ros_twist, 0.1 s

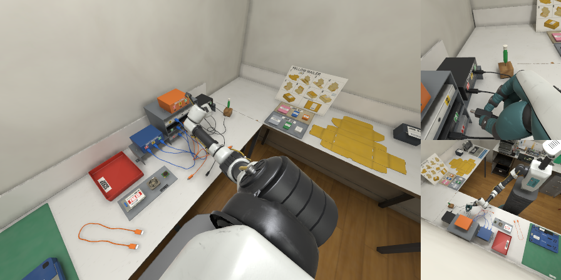R 559 -571 204, 66 -15 -74, -17 -98 5, 0, tips 17 37 124, 17 57 125, 7 46 62, -10 43 56, -22 42 50. Base. Head -50 48. Camera 42 -66 748, 43 -51 -75, -77 -64 0

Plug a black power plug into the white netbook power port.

twist: {linear: {x: 0.112, y: 0.010, z: -0.044}, angular: {x: 0.14, y: 0.13, z: 0.21}}
gripper: {position: 0.000}
thumb: {thumb_x: 0.000, thumb_y: 0.000, thumb_z: 0.000}
index: {index_x: 0.000, index_y: 0.000, index_z: 0.000}
middle: {middle_x: 0.000, middle_y: 0.000, middle_z: 0.000}
ring: {ring_x: 0.000, ring_y: 0.000, ring_z: 0.000}
little: {little_x: 0.000, little_y: 0.000, little_z: 0.000}
cmd_vel: {linear: {x: 0.000, y: 0.000}, angular: {z: 0.00}}
head: {pan: 0.00, tilt: 0.00}
